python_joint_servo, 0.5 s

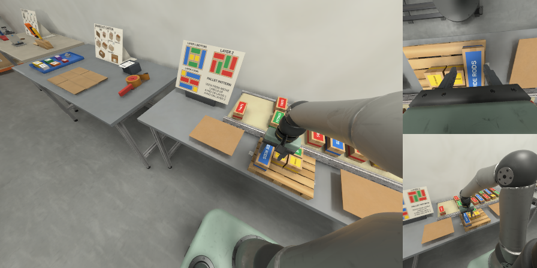R joints -44 3 -31 125 2 53 11, 396 85 61, 1 0 -100, 0 100 0, 64. Torso joints 356. Base. Camera -2 188 550, 55 32 -78, 50 -86 0
arm.servo_j([-0.762, 0.053, -0.542, 2.175, 0.033, 0.916, 0.200])
arm.gripper.move(0.064)
torso.move(0.356)
base.move(0.000, 0.000, 0.000)

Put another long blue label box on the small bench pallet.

arm.servo_j([-0.616, 0.216, -0.693, 1.965, 0.165, 1.013, -0.144])
arm.gripper.move(0.067)
